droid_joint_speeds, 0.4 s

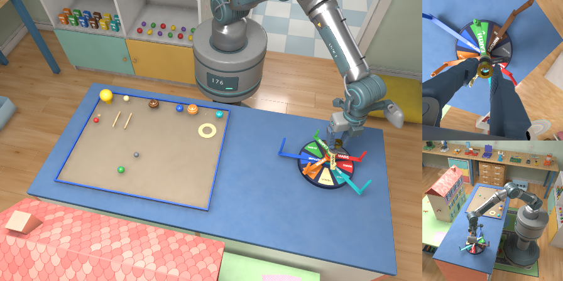R joints -43 45 73 6 60 20, 508 476 153, -4 9 -99, -34 94 10, 29. Torso joints 120. Base. Camera 1154 190 1009, -54 -14 -83, -22 97 -1

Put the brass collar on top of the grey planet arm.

[0.00, 0.05, 0.03, 0.01, -0.08, -0.01, 0.77, 0.000, 0.000, 0.000, 0.000]
